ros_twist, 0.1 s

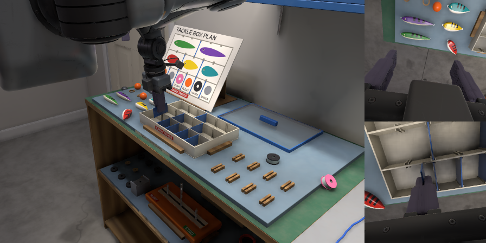R 374 81 94, 11 0 -99, 1 -100 0, 1. L 389 367 288, 0 0 -100, 0 -100 0, 94. Base. Camera -153 -692 510, 56 70 -45, 78 -62 1

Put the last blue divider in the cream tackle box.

right_twist: {linear: {x: -0.012, y: 0.071, z: -0.006}, angular: {x: 0.00, y: 0.00, z: 0.00}}
right_gripper: {position: 0.000}
left_twist: {linear: {x: 0.000, y: 0.000, z: 0.000}, angular: {x: 0.00, y: 0.00, z: 0.00}}
left_gripper: {position: 0.094}
cmd_vel: {linear: {x: 0.000, y: 0.000}, angular: {z: 0.00}}
